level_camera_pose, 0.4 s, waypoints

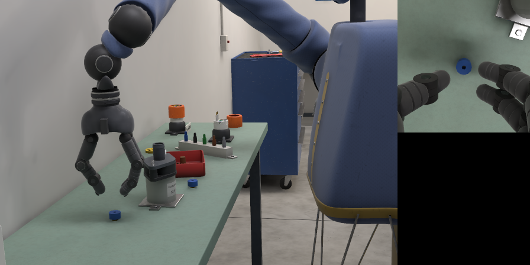R -202 356 1190, 0 100 0, 100 0 0, 32, tips 0 -28 176, 15 26 178, -15 27 178. Base. Camera 435, -1 20 98, 100 4 0
R450589547500600500600500500032t500500500i500500500m500500500 B500500500

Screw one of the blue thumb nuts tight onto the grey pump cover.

R449603547500600500600500501032m500501500
